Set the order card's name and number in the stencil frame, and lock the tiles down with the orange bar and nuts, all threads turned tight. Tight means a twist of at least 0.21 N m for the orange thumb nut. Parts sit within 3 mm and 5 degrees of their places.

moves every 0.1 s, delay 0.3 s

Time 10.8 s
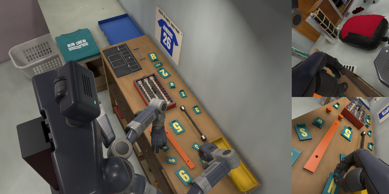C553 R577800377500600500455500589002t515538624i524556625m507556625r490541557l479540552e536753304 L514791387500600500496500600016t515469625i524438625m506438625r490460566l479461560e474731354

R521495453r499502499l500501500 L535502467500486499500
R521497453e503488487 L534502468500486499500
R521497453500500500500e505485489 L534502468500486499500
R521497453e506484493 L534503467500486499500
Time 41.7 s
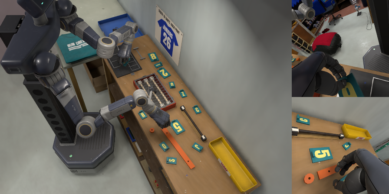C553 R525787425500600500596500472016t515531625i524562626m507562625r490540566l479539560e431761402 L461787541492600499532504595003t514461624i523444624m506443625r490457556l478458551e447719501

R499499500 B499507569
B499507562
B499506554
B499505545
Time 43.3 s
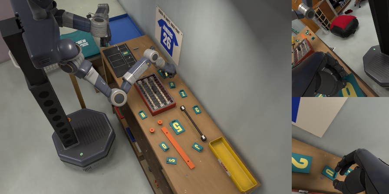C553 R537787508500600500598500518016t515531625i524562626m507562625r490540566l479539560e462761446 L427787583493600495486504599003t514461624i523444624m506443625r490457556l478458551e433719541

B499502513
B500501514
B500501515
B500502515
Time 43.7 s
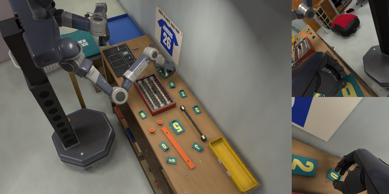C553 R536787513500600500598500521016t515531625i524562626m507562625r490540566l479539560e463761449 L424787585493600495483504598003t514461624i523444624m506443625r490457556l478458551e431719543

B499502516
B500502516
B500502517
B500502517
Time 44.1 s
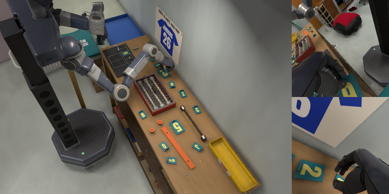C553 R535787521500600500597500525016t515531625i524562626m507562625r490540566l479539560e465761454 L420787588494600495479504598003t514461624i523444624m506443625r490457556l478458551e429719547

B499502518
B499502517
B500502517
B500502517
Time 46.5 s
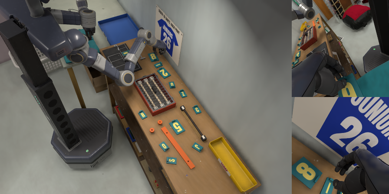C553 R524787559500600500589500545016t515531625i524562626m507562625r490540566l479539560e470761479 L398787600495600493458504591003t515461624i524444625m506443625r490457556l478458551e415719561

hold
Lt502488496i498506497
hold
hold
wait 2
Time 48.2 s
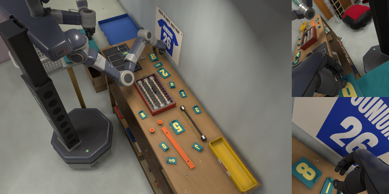C553 R524787559500600500589500545016t515531625i524562626m507562625r490540566l479539560e470761479 L398787600495600493457504590003t515461624i523444624m506443625r490457556l478458551e415719561

L546495480500482500500e498473478
L546495481500482499500e498483473
L545495481500482499500e497491471
L545494481500482499500e496493471
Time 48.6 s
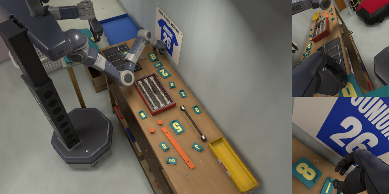C553 R524787559500600500589500545016t515531625i524562626m507562625r490540566l479539560e470761479 L415785593496600492439504579003t515461624i523444624m506443625r490457556l478458551e416703557

L545495481500482500500e494492471
L544495482501483500500e494503469
L535496485501486499500e495513470
L525497488500490499500e496513477
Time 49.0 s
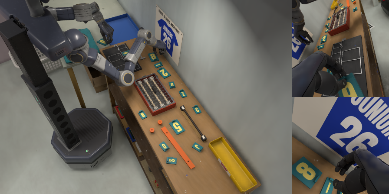C553 R524787559500600500589500545016t515531625i524562626m507562625r490540566l479539560e470761479 L436783584499600491420504560003t515461624i523444624m506443625r490457556l478458551e414697544

L512498494500494499500e498509489
L503499499
L498500501500500500500
L498500500
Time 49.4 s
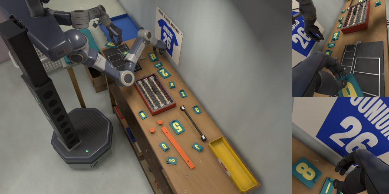C553 R524787559500600500589500545016t515531625i524562626m507562625r490540566l479539560e470761479 L451782578500600492410504543003t515461624i523444624m506443625r490457556l478458551e412700532

hold
hold
L498499500e500521495
Le499539488
L498500500e496546489
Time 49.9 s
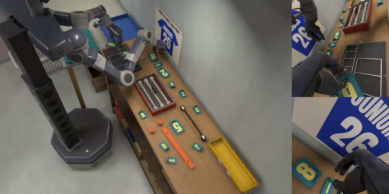C553 R524787559500600500589500545016t515531625i524562626m507562625r490540566l479539560e470761479 L451782578500600492410504543003t515461624i523444624m506443625r490457556l478458551e411701531

Le494547493
Lt500488496i499505498m500506497e492547496
Le490546499
Le488545503
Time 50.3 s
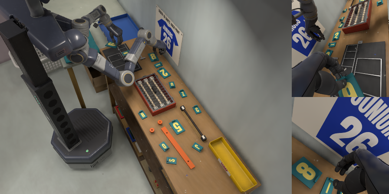C553 R524787559500600500589500545016t515531625i524562626m507562625r490540566l479539560e470761479 L451782578500600492410504543003t515461624i523444624m506443625r490457556l478458551e410714527

Le487543507
Le486541511
Le484540514
Le483537516
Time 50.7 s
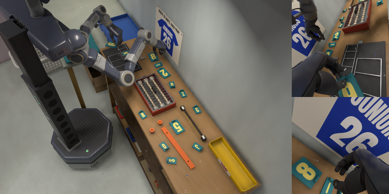C553 R524787559500600500589500545016t515531625i524562626m507562625r490540566l479539560e470761479 L451782578500600492410504543003t514461624i523444624m506444625r490457556l478458551e406734526

Le483533518
Le483531521
Le483528522
Le483525523
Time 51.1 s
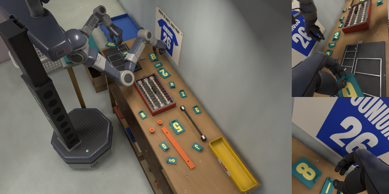C553 R524787559500600500589500545016t515531625i524562626m507562625r490540566l479539560e470761479 L451782578500600492410504543003t514461624i523444624m506444625r490457556l478458551e399752531

Le483522525
Le483520525
Le484517525
Le484514526
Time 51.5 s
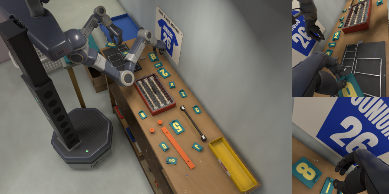C553 R524787559500600500589500545016t515531625i524562626m507562625r490540566l479539560e470761479 L451782578500600492410504543003t514461624i523444624m506444625r490457556l478458551e391764540

Le485511526
Le486509525
L498500500e489507520
Le495503510
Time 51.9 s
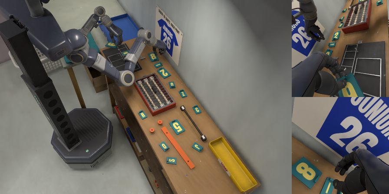C553 R524787559500600500589500545016t515531625i524562626m507562625r490540566l479539560e470761479 L451782578501600492410504543003t514461624i523444624m506444625r490457556l478458551e383772551

hold
L499499499
hold
hold
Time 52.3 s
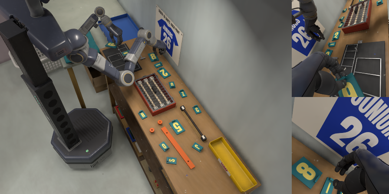C553 R524787559500600500589500545016t515531625i524562626m507562625r490540566l479539560e470761479 L451782579501600492410504543003t514461624i523444624m506444625r490457556l478458551e378775559

R501504498 L498501496500510500500
R505510496 L497503491500523500500
R509518494500499500500 L496504488500530500500
R510524494 L496504487500532500500
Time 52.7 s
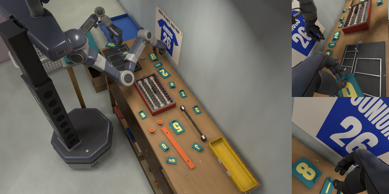C553 R524787559500600500589500545016t515531625i524562626m507562625r490540566l479539560e470761479 L451782578501600492410504543003t514461624i523444624m506444625r490457556l478458551e378775559

R507523495500499500500 L496505487500533500500
R503517497 L496504487500533500500
R500510498 L496504487500532500500e506490526
L496504487499532500500e501489539
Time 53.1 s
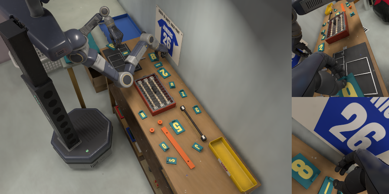C553 R528795557500600500589500546016t515531625i524562626m507562625r490540566l479539560e468763477 L450784573497600492434504575003t514461624i523444624m506444625r490457556l478458551e383772563

L495505488499532500500e503485539
L495505487499532500500e507480533
R499499500 L496506486500532500500e511477528
L496505486500532500500e515474522
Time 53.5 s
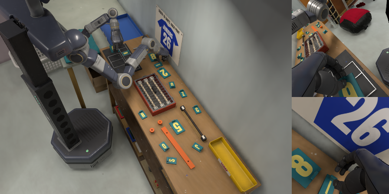C553 R529800556500600500588500547016t515531625i524562626m507562625r490540566l479539560e467765477 L449786567494600495479504598003t514461624i523444624m506444625r490457556l478458551e386768573

L496505487499532500500e517471516
L495505487499532500500e519469510
L495506488500532500500e521470504
L496507488500532500500e522470497
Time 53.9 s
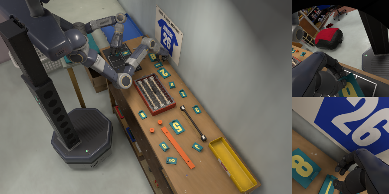C553 R529800556500600500588500547016t515531625i524562626m507562625r490540566l479539560e467765477 L448789562491600498528504596003t514461624i523444624m506444625r490457556l478458551e390758585

L496509489500532500500e522472491
L496510490500532500500e520475486
L496513492499523500500e514486486
L497516494499510500500
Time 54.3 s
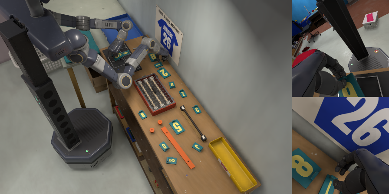C553 R529800556500600500588500547016t515531625i524562626m507562625r490540566l479539560e467765477 L446792556491600502570505571003t514461624i523444624m506444625r490457556l478458551e399745587

L497513497500503499500
hold
hold
hold
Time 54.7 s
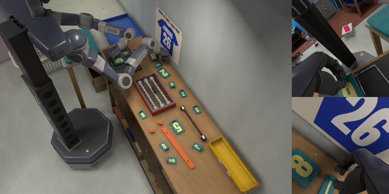C553 R529800556500600500588500547016t515531625i524562626m507562625r490540566l479539560e467765477 L446798553492600504590505544003t514461624i523444624m506444625r490457556l478458551e405739582

hold
hold
hold
hold
hold
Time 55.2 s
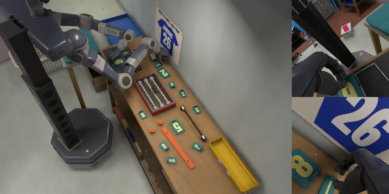C553 R529800556500600500588500547016t515531625i524562626m507562625r490540566l479539560e467765477 L445800553493600505590504543003t514461624i523444624m506444625r490457556l478458551e404740582

R498506500 L496500499502500495500
R499513500501500500500t500505500i500495500m500495500 L494501498503501491500
R498514500t500506500i500494500 L495503499502501493500t502487496i500505499
R498510500t500506500i500494500m500495500 L497504500
R499505500t500506500i500493500m500494500 L499504500
Rt500502500i500493500m500494500 L499503500
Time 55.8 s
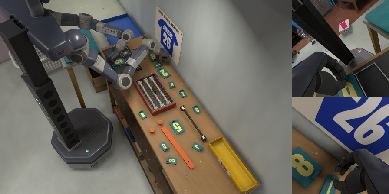C553 R529803556500600500588500547014t515532625i524561626m507561625r490540566l479539560e466766477 L445800552500600507590497543003t514461624i523444624m506444625r490457556l478458551e402742586

Rt500504499i499497499m500499499 L500502500
Rt501509497i498496498m499498498r500500499l500500499 L501501502500500499500
Rt502515495i498495497m499496497r500500497l500500497 L500502501502500496500
Rt502516494i499494497m499494497l501500497 L498504499503500494500
